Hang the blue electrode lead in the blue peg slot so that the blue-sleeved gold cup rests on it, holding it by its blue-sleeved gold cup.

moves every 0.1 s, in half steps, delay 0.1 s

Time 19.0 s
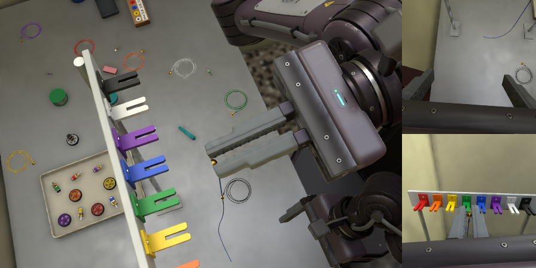C566 R497586282408516464462490592009e510632362 L531700277451584477469508595110e627696303

hold
hold
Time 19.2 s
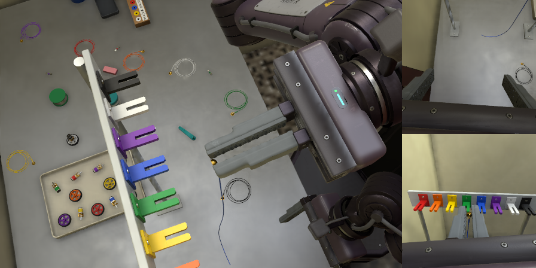C566 R497586282408516464462490592009e510632362 L531700277451584477469508595110e627696303

hold
hold
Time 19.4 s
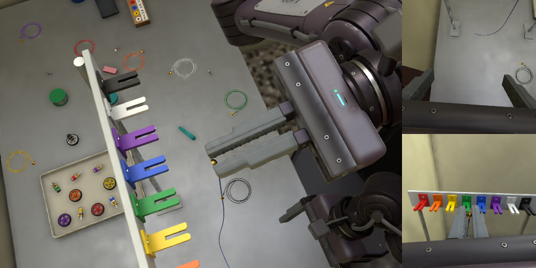C566 R497586282408516464462490592009e510632362 L531700277451584477469508595110e627696303

hold
hold
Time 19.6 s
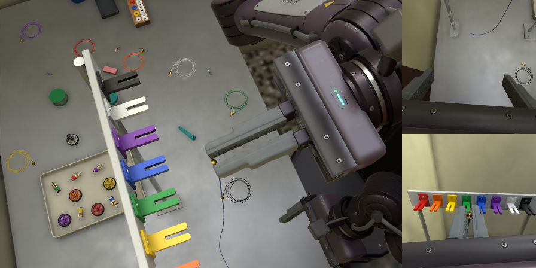C566 R497586282408516464462490592009e510632362 L531700277451584477469508595110e627696303

hold
hold
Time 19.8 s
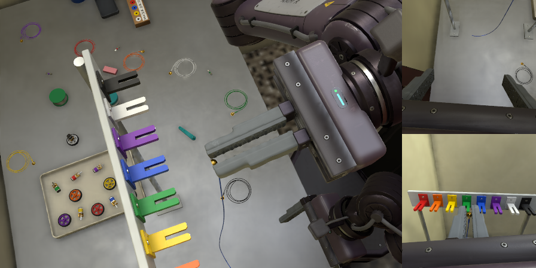C566 R497586282408516464462490592009e510632362 L531700277451584477469508595110e627696303

hold
hold
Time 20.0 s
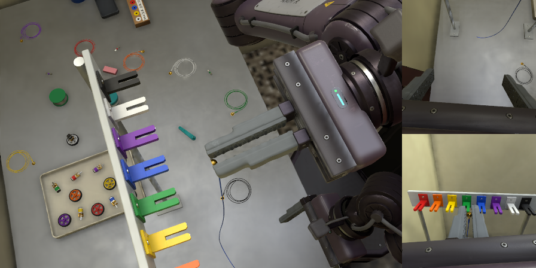C566 R497586282408516464462490592009e510632362 L531700277451584477469508595110e627696303

hold
hold
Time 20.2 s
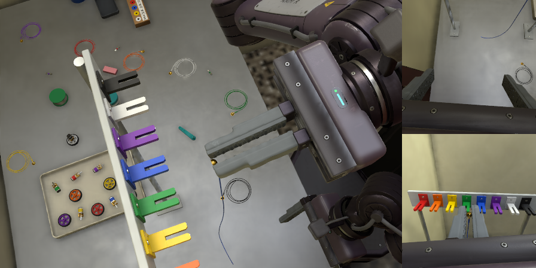C566 R497586282408516464462490592009e510632362 L531700277451584477469508595110e627696303

R493500510
R485502517498502499500
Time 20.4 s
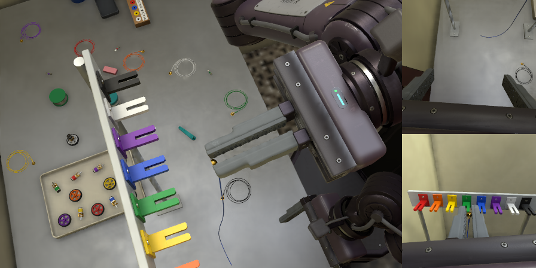C566 R497586282408516464462490592009e510632362 L531700277451584477469508595110e627696303

R475504523
R470506523498500499500
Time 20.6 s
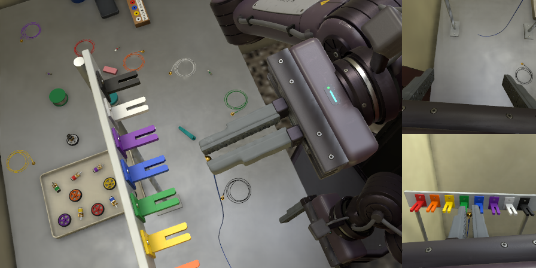C566 R495587283408516465463490592009e509633364 L531700277451584477469508595110e627696303

R469506513
R471502504
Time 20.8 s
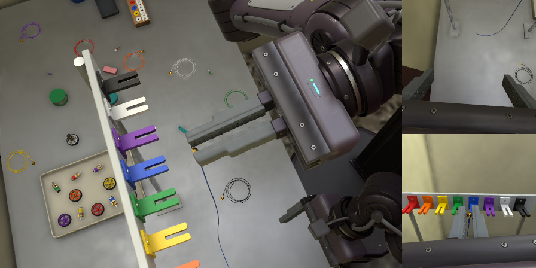C566 R491588286408516465463491592009e508635367 L531700277451584477469508595110e627696303

R477498497
R480498495
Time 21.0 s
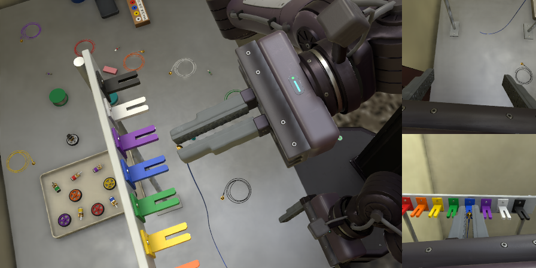C566 R488588286408516464463491592009e508635368 L531700277451584477469508595110e627696303

R483498494
R484498496
